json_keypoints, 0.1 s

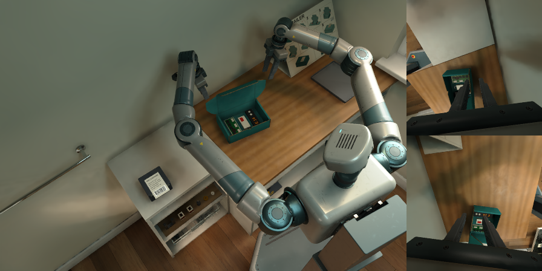R 744 -168 240, 0 21 -98, -100 5 1, 48. L 780 168 241, -1 -21 -98, 100 0 -1, 30. Base. Camera -191 533 1455, 52 -17 -84, -44 -90 -9
{"right": {"points": [743.8, -193.0, 357.3, 777.7, -169.5, 239.6, 709.7, -165.8, 240.4]}, "left": {"points": [781.3, 193.5, 358.1, 804.9, 168.5, 240.4, 755.1, 168.4, 241.0]}, "base": [0.0, 0.0, 0.000]}

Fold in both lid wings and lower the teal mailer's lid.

{"right": {"points": [755.8, -195.0, 357.4, 790.1, -171.2, 239.8, 722.0, -169.0, 240.2]}, "left": {"points": [781.3, 193.4, 358.1, 805.0, 168.3, 240.4, 755.1, 168.3, 241.0]}, "base": [-5.4, 10.6, -0.012]}
